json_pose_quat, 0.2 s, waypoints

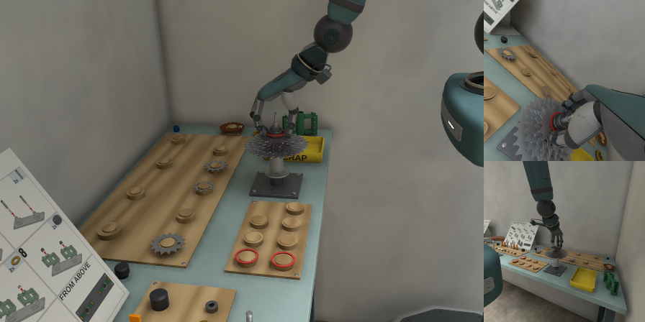R 491 -1 136, 2 -1 -100, 100 -2 2, 37, tips 16 20 125, 24 72 126, 6 72 125. Base. Camera 329 951 533, 22 -87 -44, -97 -22 -5
{"arm": {"position": [0.491, -0.001, 0.136], "rotation": [0.011, 0.714, 0.700, 0.002], "gripper": 0.037, "thumb": [0.016, 0.020, 0.125], "index": [0.024, 0.072, 0.126], "middle": [0.006, 0.072, 0.125]}, "base": [0.000, 0.000, 0.000]}

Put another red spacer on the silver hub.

{"arm": {"position": [0.491, -0.001, 0.135], "rotation": [0.012, 0.714, 0.700, 0.002], "gripper": 0.041, "thumb": [0.016, 0.017, 0.125], "index": [0.024, 0.075, 0.126], "middle": [0.006, 0.075, 0.125]}}
